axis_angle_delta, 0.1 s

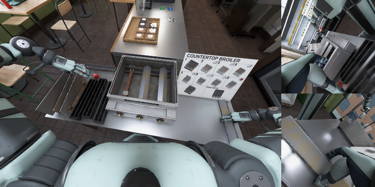R 270 -585 751, 1 1 -100, 15 99 1, 69, tips 12 -2 104, 20 80 105, 5 79 104, -8 34 55. L 455 336 996, 16 -11 -98, 16 98 -9, 81, tips 13 10 103, 18 -89 104, 3 -89 105, -11 -90 102. Base. Head 0 60. Camera 118 1 1388, 50 0 -87, 0 -100 0

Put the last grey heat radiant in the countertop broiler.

right position: -0.1 0.0 -0.3; rotation: -0.30 0.89 -0.34 0.2; gripper: 6.6; thumb: 0.0 0.2 0.0; index: 0.0 -0.1 0.0; middle: 0.0 -0.2 0.1; ring: 0.0 0.0 0.0
left position: 0.1 -0.1 0.0; rotation: 0.82 0.58 0.01 0.1
base: 0.0 0.0 0.0
